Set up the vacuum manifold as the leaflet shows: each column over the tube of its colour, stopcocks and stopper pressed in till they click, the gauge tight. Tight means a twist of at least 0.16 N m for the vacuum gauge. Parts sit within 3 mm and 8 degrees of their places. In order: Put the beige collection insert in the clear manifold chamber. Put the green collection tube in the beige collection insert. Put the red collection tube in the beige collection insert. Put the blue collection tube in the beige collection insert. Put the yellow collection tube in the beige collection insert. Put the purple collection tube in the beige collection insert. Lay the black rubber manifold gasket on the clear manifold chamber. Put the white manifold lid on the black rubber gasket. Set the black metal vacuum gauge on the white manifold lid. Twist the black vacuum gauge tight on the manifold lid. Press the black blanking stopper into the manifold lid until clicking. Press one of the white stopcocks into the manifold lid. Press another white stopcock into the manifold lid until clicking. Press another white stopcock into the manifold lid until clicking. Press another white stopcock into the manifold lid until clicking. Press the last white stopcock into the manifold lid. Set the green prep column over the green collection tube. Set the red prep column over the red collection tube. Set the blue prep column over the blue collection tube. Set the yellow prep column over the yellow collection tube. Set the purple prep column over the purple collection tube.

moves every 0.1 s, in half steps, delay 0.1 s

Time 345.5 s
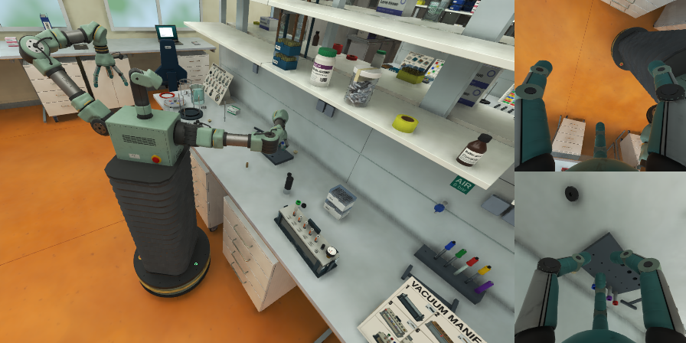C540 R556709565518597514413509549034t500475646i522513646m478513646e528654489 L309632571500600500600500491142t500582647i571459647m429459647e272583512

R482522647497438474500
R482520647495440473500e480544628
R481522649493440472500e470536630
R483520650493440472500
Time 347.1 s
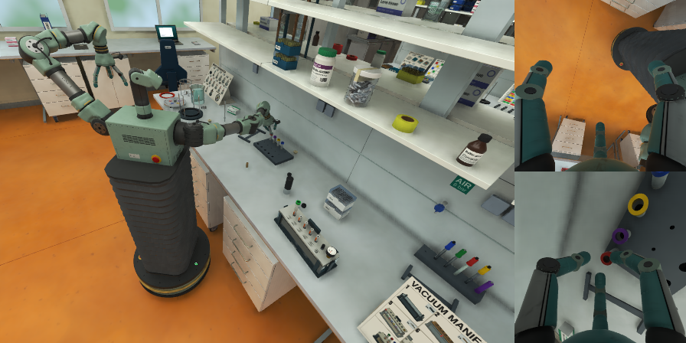C540 R549720634539587529422548459035t500475646i522513646m478513646e505666549 L309632571500600500600500491142t500582647i571459647m429459647e272583511

R499514497
R499534497
R499558497
R497568496t500503500i498499500m503498500
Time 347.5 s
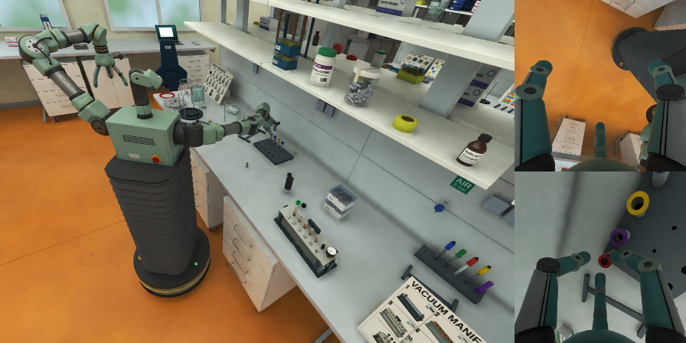C540 R550726634539587529422548459035t500475646i522513646m478513646e503669550 L309632571500600500600500491142t500582647i571459647m429459647e272583511

R497564496t500502500i497498499m503498499
R497550496500500500500i498499500m502499500
R498532495t500502499i497498499m503499499
R497518496t500505498i493496497m507496497
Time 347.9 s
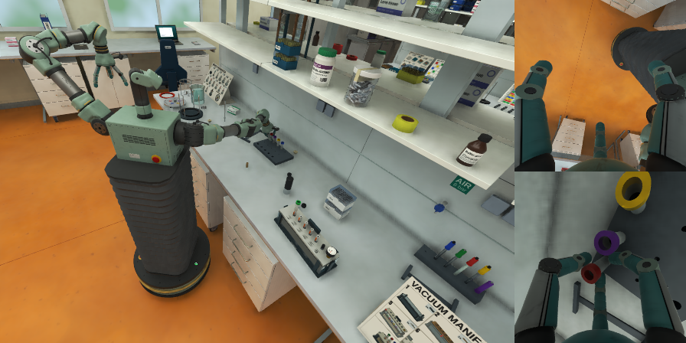C540 R550736634539588529422548459029t500477646i519511646m480511646e500674552 L309632571500600500600500491142t500582647i571459647m429459647e272583511

Rt500501500i499499500m501500500
R497500496t500503500i496498499m504498499
Rt500498501i502501501m498501501
Rt500503499i496498499m503498499
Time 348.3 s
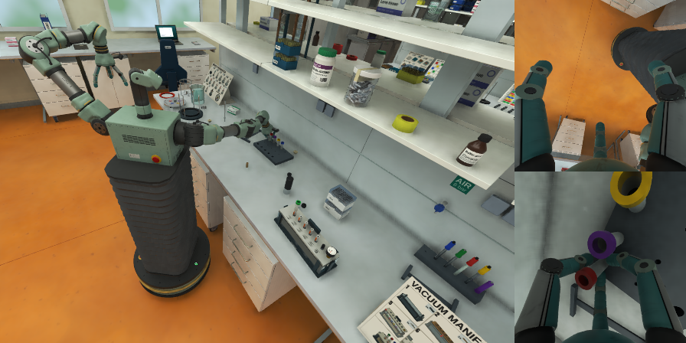C540 R550737634539588529422548459021t500480645i516509645m484509645e500675552 L309632571500600500600500491142t500582647i571459647m429459647e272583511

Rt500504501i499499502m501499502
Rt500508501m505497502
Rt500502501i498499501m501499501
Ri499500500
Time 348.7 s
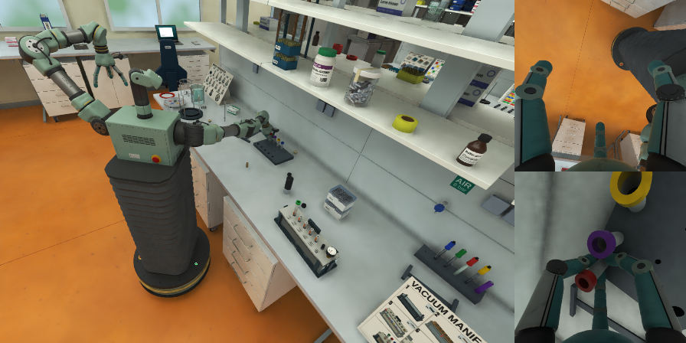C540 R550737634539588529422548459017t500485647i515508647m486508647e500675552 L309632571500600500600500491142t500582647i571459647m429459647e272583511

Rt500502498i494497497m505497497
Rt500507497i490495495m509495495
Rt500506497i492495496
Rm508496496
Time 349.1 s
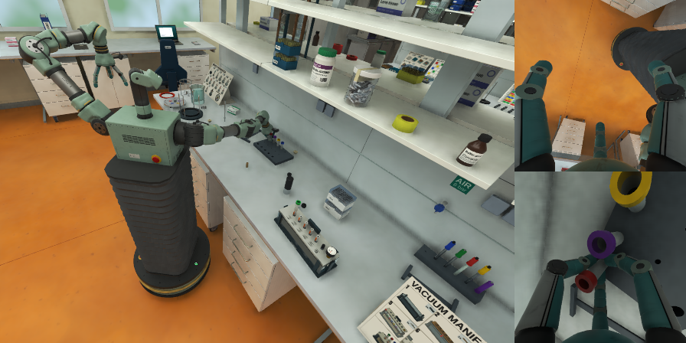C540 R550737634539588529422548459015t500485646i514508646m486508646e500675552 L309632571500600500600500491142t500582647i571459647m429459647e272583511

Rt500504498
Ri492496496
hold
hold
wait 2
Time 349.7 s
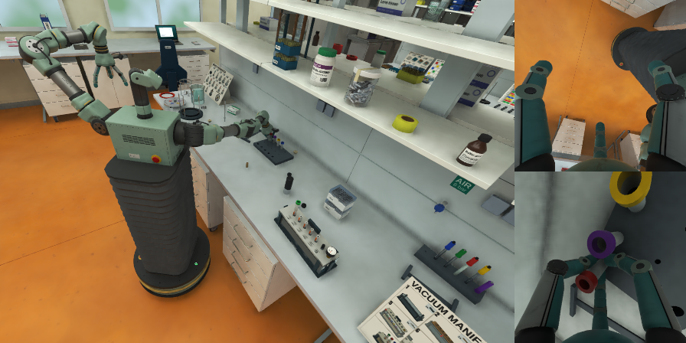C540 R550737634539588529422548459014t500485646i514507646m486508646e500675552 L309632571500600500600500491142t500582647i571459647m429459647e272583511

R498494495
hold
hold
hold
R497482496
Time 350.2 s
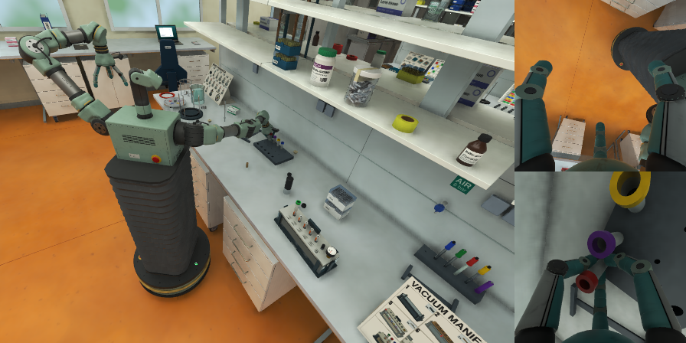C540 R550737634539588529422548459014t500485645i514507646m486508646e500674552 L309632571500600500600500491142t500582647i571459647m429459647e272583511

R497464496
R497430496
R496406494
R498390481501504503500
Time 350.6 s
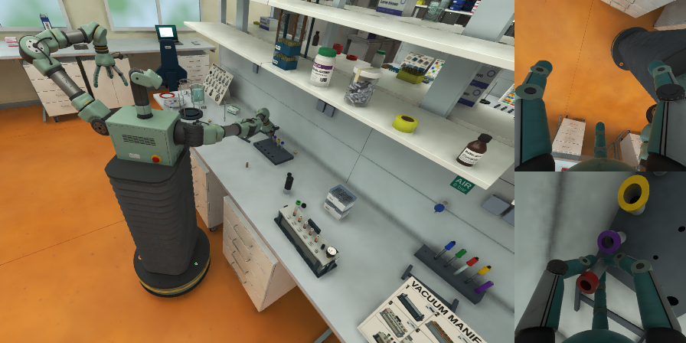C540 R550728634539587529422548459014t500486645i514507646m486508646e503670550 L309632572500600500600500491142t500582647i571459647m429459647e272583511

R501390462501506503500i492497496
R505402431499514506500
R510420402498520508500t500505498i491497496m509495496
R513440377499524511500i489496495m510495495
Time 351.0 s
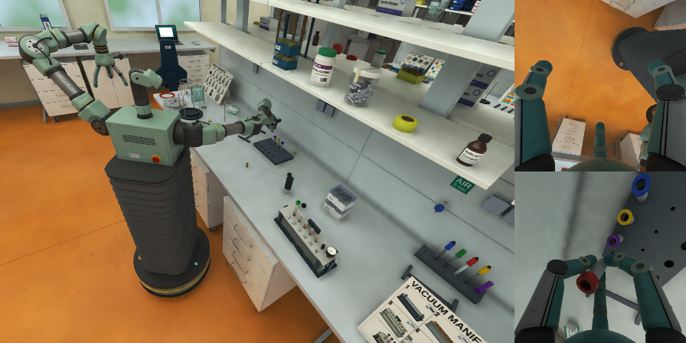C540 R551711624539588526418546465014t500486645i513508646m486508646e513661539 L309632571500600500600500491142t500582647i571459647m429459647e272583511

R514456362501528512500t500507497i488495494m512494494
R516466354499530511500
R515474351499530511500t500506497i489495494
R514476349499530511500
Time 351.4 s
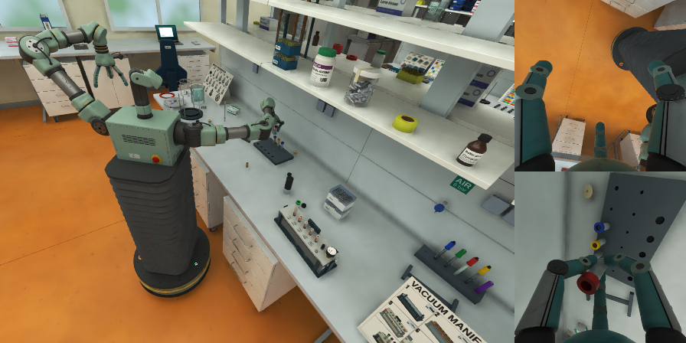C540 R554704600537591520411541480014t500486645i513508646m486508646e523657518 L309631571500600500600500491142t500582647i571459647m429459647e272583511

R515480347499532511500
R515478347497534510500
R515478347497534510500
R515478347497532510500
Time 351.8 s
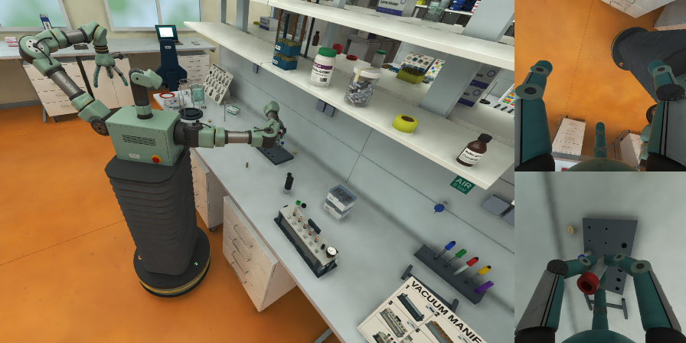C540 R557701573535593513407536498014t500486645i513508646m486508646e527655495 L309632571500600500600500491142t500582647i571459647m429459647e272583511

R515480347498532508500
R515480347498532508500
R514478349498532508500
R514478349497532505500e478488389
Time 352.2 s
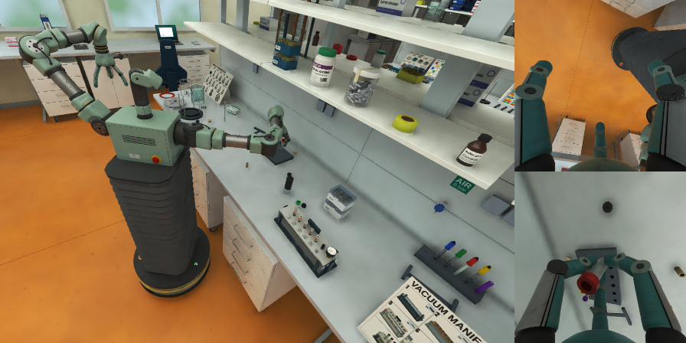C540 R559698546532594506406531516014t500486645i513508646m486508646e526651474 L309632571500600500600500491142t500582647i571459647m429459647e272583512

R516478350497534505500
R516480350497534505500
R517480348496534505500
R515478347496532503500
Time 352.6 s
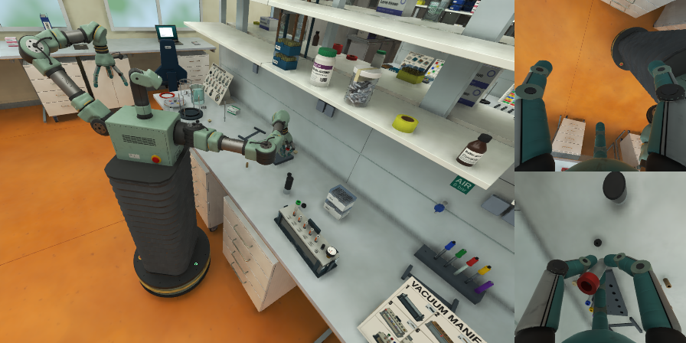C540 R563695519530595498411529534014t500486645i513508646m486508646e520649455 L309632571500600500600500491142t500582647i571459647m429459647e272583512

R515478347496532503500e454484411
R514478349497532501500e452486416
R514478349497534501500e451492423
R516478350496534500500
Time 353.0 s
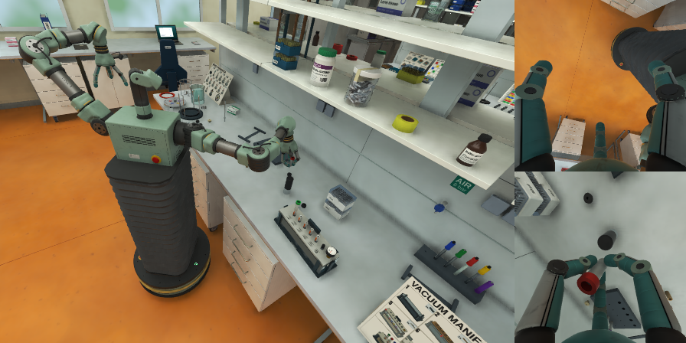C540 R566691492528596491419529551014t500486645i513508646m486508646e512646439 L309632571500600500600500491142t500582647i571459647m429459647e272583512

R514478349496534500500m513495493
R514480349496532500500
R514480349496532498500e452486448
R515480351495532497500e457488457
